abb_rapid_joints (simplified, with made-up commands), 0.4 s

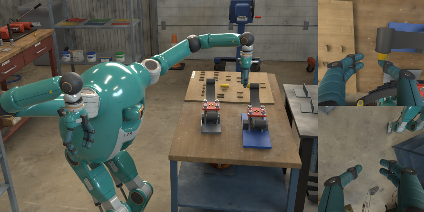R joints 115 136 -63 122 121 -108 -71, 267 -460 233, 0 0 -100, 0 100 0, 40, tips 0 -29 145, 12 28 146, -12 28 146. L joints 89 104 -54 79 -78 98 -65, 468 559 157, 1 1 -100, 39 -92 0, 32, tips 0 25 145, 12 -25 146, -12 -24 146. Torso joints 385. Base. Camera 1116 -1247 886, -50 76 -41, 84 54 -4
T_ROB_R: MoveAbsJ [114.9,135.7,-63.3,122.3,120.9,-107.6,-70.6], v10, fine, tool0;
T_ROB_R: g_MoveTo 40.1;
T_ROB_R: Set_thumb [0.0,-29.3,145.1];
T_ROB_R: Set_index [11.5,28.3,146.3];
T_ROB_R: Set_middle [-11.5,27.6,146.4];
T_ROB_L: MoveAbsJ [89.1,103.8,-54.4,79.2,-78.0,98.4,-65.1], v10, fine, tool0;
T_ROB_L: g_MoveTo 32.5;
T_ROB_L: Set_thumb [0.0,25.0,145.4];
T_ROB_L: Set_index [11.5,-24.6,146.3];
T_ROB_L: Set_middle [-11.5,-24.5,146.4];
Set_torso [384.7];
Set_base [0.0,0.0,0.0];

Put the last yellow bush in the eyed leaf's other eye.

T_ROB_R: g_MoveTo 40.8;
T_ROB_R: Set_index [11.5,28.4,146.2];
T_ROB_R: Set_middle [-11.5,27.3,146.5];
T_ROB_L: MoveAbsJ [90.0,101.7,-54.2,76.5,-80.0,99.7,-66.0], v30, fine, tool0;
T_ROB_L: g_MoveTo 32.3;
T_ROB_L: Set_index [11.5,-24.8,146.5];
T_ROB_L: Set_middle [-11.5,-24.9,146.8];
Set_base [0.1,-0.1,0.0];
